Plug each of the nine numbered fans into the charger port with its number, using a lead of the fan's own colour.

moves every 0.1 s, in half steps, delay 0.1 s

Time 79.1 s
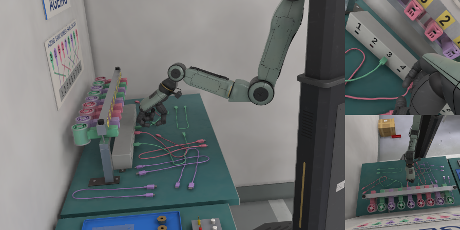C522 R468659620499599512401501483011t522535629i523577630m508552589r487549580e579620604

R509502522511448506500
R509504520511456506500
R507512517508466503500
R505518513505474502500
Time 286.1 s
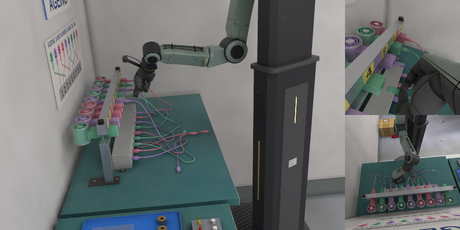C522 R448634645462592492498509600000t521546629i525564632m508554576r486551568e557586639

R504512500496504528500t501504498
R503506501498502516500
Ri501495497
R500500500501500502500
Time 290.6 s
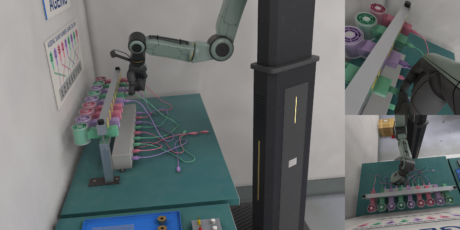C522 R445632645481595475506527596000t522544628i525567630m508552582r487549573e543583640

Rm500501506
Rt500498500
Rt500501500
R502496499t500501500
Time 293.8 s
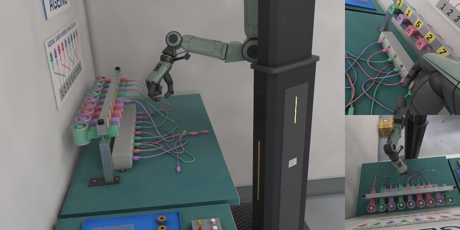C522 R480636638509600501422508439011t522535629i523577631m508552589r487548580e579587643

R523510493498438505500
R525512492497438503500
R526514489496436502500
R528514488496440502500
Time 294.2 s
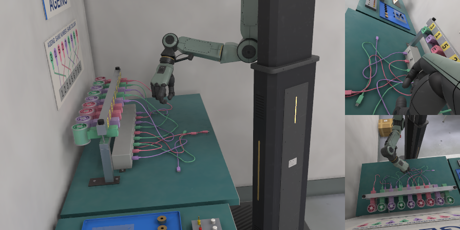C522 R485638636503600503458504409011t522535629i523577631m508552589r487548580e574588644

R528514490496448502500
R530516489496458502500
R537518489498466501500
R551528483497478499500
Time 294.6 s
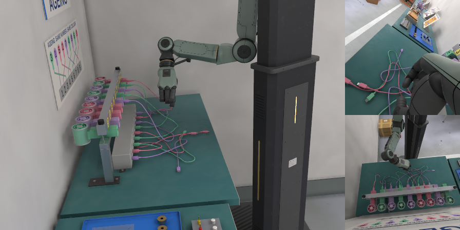C522 R491642633500600501497501400011t522535629i523577631m508552589r487548580e570587644

R571542477499490498500
R578552474
R573556473
R550558479
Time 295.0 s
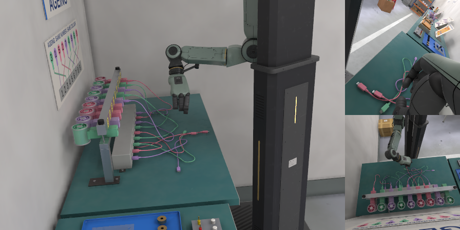C522 R505650629500600500508500400011t522535629i523577631m508552589r487548580e581587642

R516558487
R495552493
R493542499
R496526502
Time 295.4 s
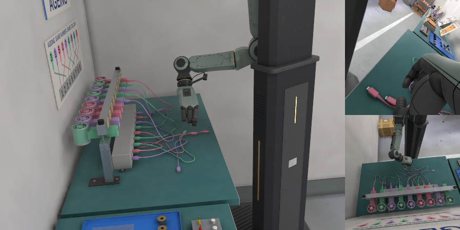C522 R510663626501600500507500400011t522535629i523577631m508552589r487548580e585587642

hold
hold
hold
hold
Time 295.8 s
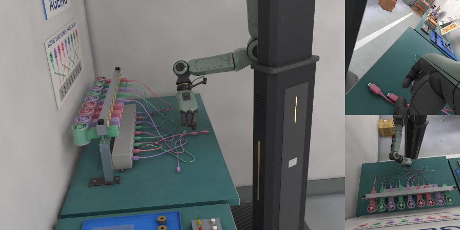C522 R510666626500600500507500400011t522535629i523577631m508552589r487548580e584587642

hold
hold
R499500498
hold
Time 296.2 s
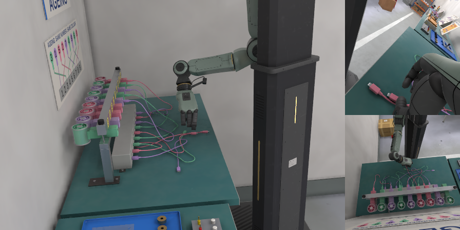C522 R510666626500600500507500400011t522535629i523577631m508552589r487548580e584587642

hold
hold
R501520502500496500500
R501538502498492501500
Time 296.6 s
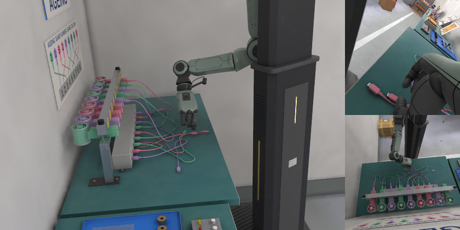C522 R510666626500600500507500400011t522535629i523577631m508552589r487548580e584587642

R501534502498492501500
R500522500
R500516500
R500510500
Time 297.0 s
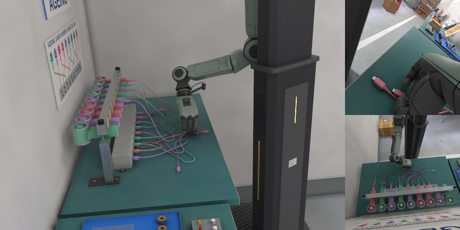C522 R510673626500600499512499401011t522535629i523577631m508552589r487548580e581587642

R500504500
R500502500
hold
hold
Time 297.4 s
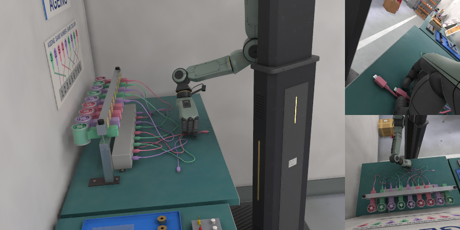C522 R510675626500600499512499401011t522535629i523577631m508552589r487548580e580587642

Rt500501500i500498500
Rt500504500i500495500
hold
Rt500504500i500495500
Ri500495500
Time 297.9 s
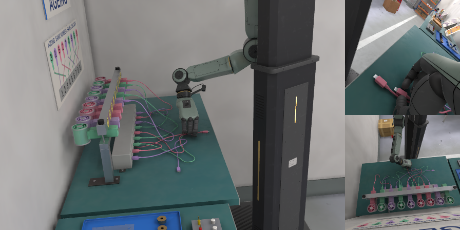C522 R510675626500600499512499401006t522538629i524574631m508552589r487548580e580587642

Ri500495500
Rt500502500i501495500
Rt500504499i500501499
Rt500500499i500499499
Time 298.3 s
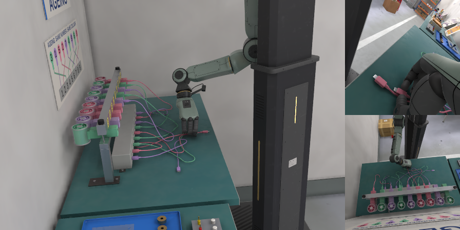C522 R510675626500600499512499401002t522540630i524569631m508552589r487548580e580587642

Rt500503498i500496498m500500499r500500499
Rt501504497i501493498m500500496r500500497
Rt501507497i501493497r500500496
R500498500m500500496
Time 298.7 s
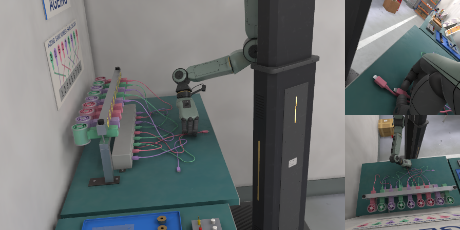C522 R510675626500600499512499401002t522540629i524568631m508552588r487548579e580587642

R500492500m500500496r500500496
R500486500m500500496
R500484500m500500496r500500497
R502484499i501494497m500500496r500501497
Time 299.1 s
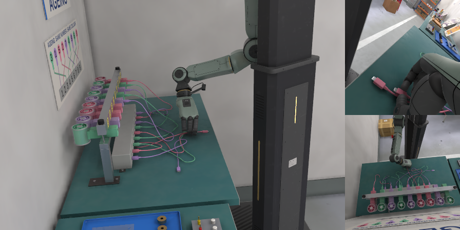C522 R510673626500600499512499401001t522540629i524568631m508553583r487548574e581587642

R500486500m500500496r500501497
R500488500m500500496r500501497
Rm500501497r500501497
R500498500
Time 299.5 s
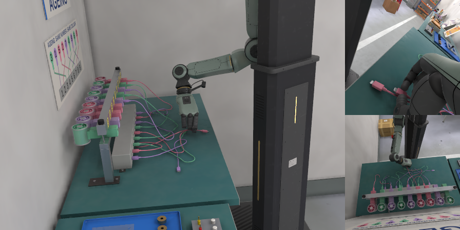C522 R510670626500600499512500401001t522540629i524568631m508553578r487549571e582587642

Rm500501499r500501498
Rr500502499
hold
hold
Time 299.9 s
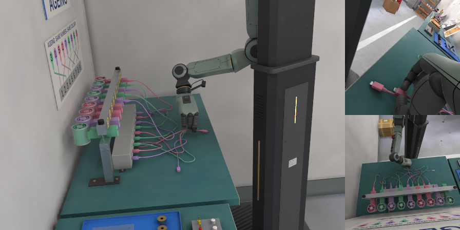C522 R510670626500600499512499401002t522540629i524568631m508554576r487551568e582587642

hold
hold
hold
hold
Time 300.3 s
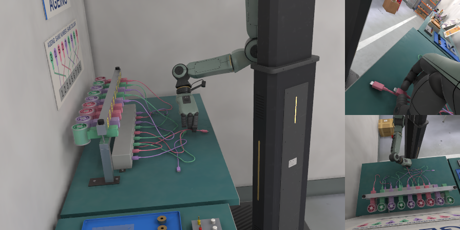C522 R510670626500600499512499401002t522540629i524568631m508554576r487552568e582587642

R500510500
R500520500
R500520500
R500516500
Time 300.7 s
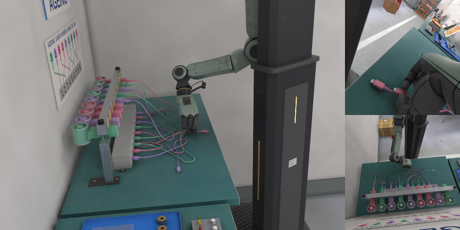C522 R510672626500600499512499401002t522540629i524568631m508554576r487552568e581587642

R500510500
R500506500
hold
R501502502
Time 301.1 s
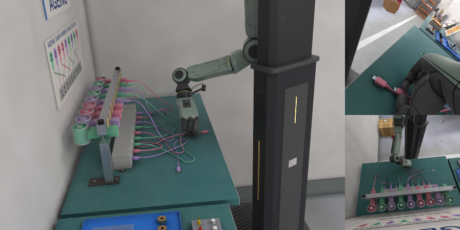C522 R510674626500600499512499401002t522540629i524568631m508554576r487552568e580587642

hold
hold
hold
hold
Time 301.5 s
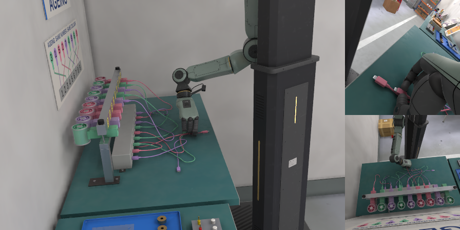C522 R510674626500600499512499401001t522541628i524568631m508554576r487552568e580587642

Rt501505498i501495498m500500501r500499500
Rt500500499i500501499m500499506r500498505
Rt500495500i499508500m500499510r500499507
Rt500493501i499510500m499501509r500498510
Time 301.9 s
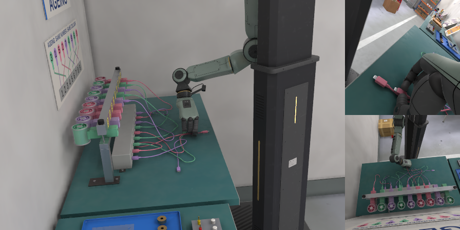C522 R510674626500600499512499401001t522541628i524568631m508553577r487551569e580587642

Rt500493501i499510500m499500507r500498508
Rt500496500i499505500m500500503
Rt500499500i500501500m500500502
Rm500500502
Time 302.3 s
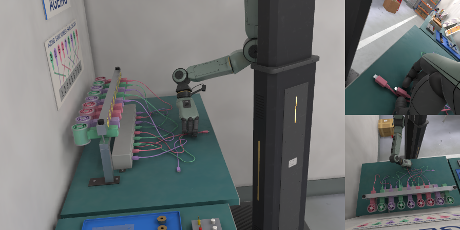C522 R510675626500600499512499401013t522534629i523579630m508553588r487548579e580587642

R500498500i500499500
R500496500
R500496500
hold
hold
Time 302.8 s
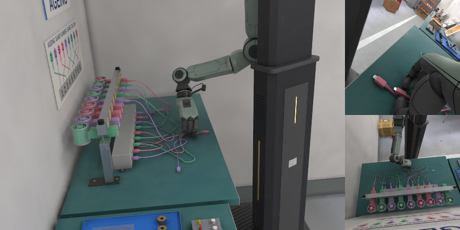C522 R510674626500600499512499401013t522534629i523579630m508553589r487548580e581587642

Rt500501500i500498500
Rt500505500i500495500
hold
Ri501495500
Ri501495500
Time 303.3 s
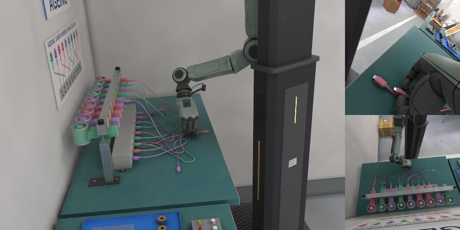C522 R510674626500600499512499401007t522538629i524575631m508553589r487548580e580587642

Rt500501500i501495500
Rt500501500i500495500
Rt500502500i500495500
Rt500504500i500495500
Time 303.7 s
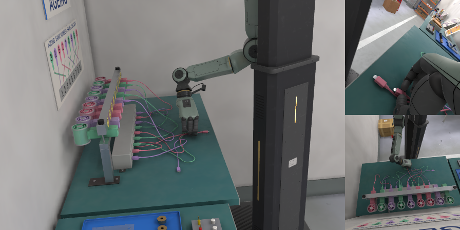C522 R510674626500600499512499401002t522540629i524569631m508553589r487548580e580587642

Rt500501500i500499500
Rt500502498i500498498r500500499
Rt501504497i501496497m500500497r500500497
Rt501506497i501494497m500500496r500500496
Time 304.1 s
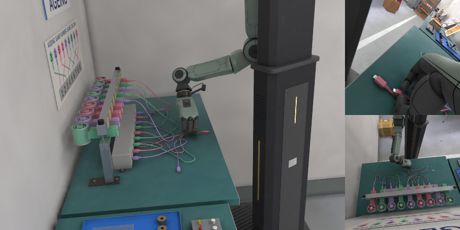C522 R510674626500600499512499401001t522540629i524568631m508553589r487548579e580587642

hold
Rt501507497i501494497m500500496r500500496
Rm500500496
Rr500500497
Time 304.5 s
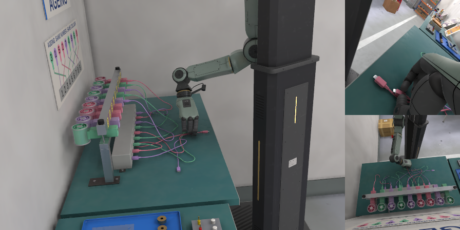C522 R510674626500600499512499401001t522540629i525567631m508553584r487548574e580587642

Rm500500496r500501497
hold
R500494500m500500496r500501497
R500488500
